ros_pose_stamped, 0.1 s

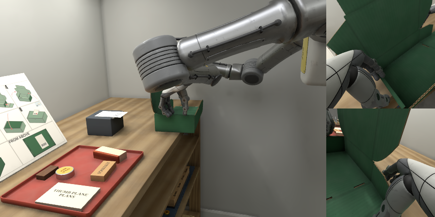R 696 -247 876, -24 36 -90, 66 74 12, 103, tips 9 -9 133, 25 109 135, 7 110 135, -11 110 131. L 546 35 940, -7 -24 -97, -100 0 7, 42, tips 14 -22 134, 25 -79 136, 7 -81 135, -11 -81 132. Base. Camera 126 950 1226, 45 -85 -26, -89 -46 -4
right_pose: {position: {x: 0.6962, y: -0.2469, z: 0.8762}, orientation: {x: -0.334, y: -0.916, z: -0.130, w: 0.178}}
right_gripper: {position: 0.1026}
right_thumb: {thumb_x: 0.0089, thumb_y: -0.0093, thumb_z: 0.1328}
right_index: {index_x: 0.0246, index_y: 0.1090, index_z: 0.1355}
right_middle: {middle_x: 0.0065, middle_y: 0.1099, middle_z: 0.1351}
right_ring: {ring_x: -0.0113, ring_y: 0.1103, ring_z: 0.1313}
left_pose: {position: {x: 0.5463, y: 0.0354, z: 0.9400}, orientation: {x: 0.705, y: -0.698, z: 0.060, w: 0.109}}
left_gripper: {position: 0.0418}
left_thumb: {thumb_x: 0.0138, thumb_y: -0.0215, thumb_z: 0.1341}
left_index: {index_x: 0.0250, index_y: -0.0785, index_z: 0.1357}
left_middle: {middle_x: 0.0067, middle_y: -0.0807, middle_z: 0.1354}
left_ring: {ring_x: -0.0114, ring_y: -0.0807, ring_z: 0.1315}
base: {forward: 0.0000, left: 0.0000, turn_left: 0.000}

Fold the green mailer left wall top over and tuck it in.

right_pose: {position: {x: 0.7021, y: -0.2506, z: 0.8852}, orientation: {x: -0.395, y: -0.890, z: -0.159, w: 0.163}}
right_gripper: {position: 0.0811}
right_thumb: {thumb_x: 0.0111, thumb_y: 0.0048, thumb_z: 0.1337}
right_index: {index_x: 0.0246, index_y: 0.1000, index_z: 0.1354}
right_middle: {middle_x: 0.0065, middle_y: 0.0999, middle_z: 0.1352}
right_ring: {ring_x: -0.0113, ring_y: 0.1002, ring_z: 0.1313}
left_pose: {position: {x: 0.5486, y: 0.0348, z: 0.9503}, orientation: {x: 0.676, y: -0.728, z: 0.040, w: 0.109}}
left_gripper: {position: 0.0452}
left_thumb: {thumb_x: 0.0142, thumb_y: -0.0208, thumb_z: 0.1338}
left_index: {index_x: 0.0241, index_y: -0.0852, index_z: 0.1375}
left_middle: {middle_x: 0.0071, middle_y: -0.0808, middle_z: 0.1354}
left_ring: {ring_x: -0.0114, ring_y: -0.0809, ring_z: 0.1308}
base: {forward: 0.0000, left: 0.0001, turn_left: 0.000}
